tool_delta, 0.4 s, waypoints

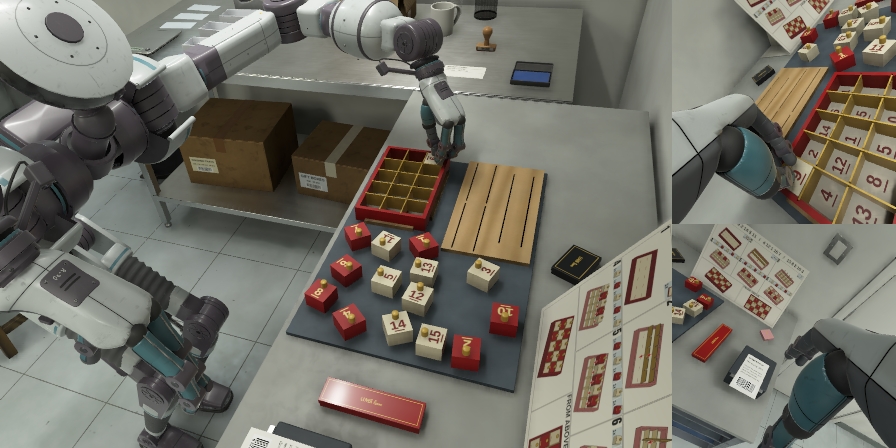R -259 481 345, -1 100 0, 93 1 -36, 119, tips 21 -14 152, 30 130 154, 6 130 155. L 172 701 1049, -3 100 -1, -54 -1 84, 0, tips 21 -46 153, 33 -67 155, 9 -67 154. Base. Camera 765, -6 65 76, 100 9 0

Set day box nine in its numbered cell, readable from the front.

R500500500t500500500 L500500501500500500516t500507501i500491500m500491501 B500500500
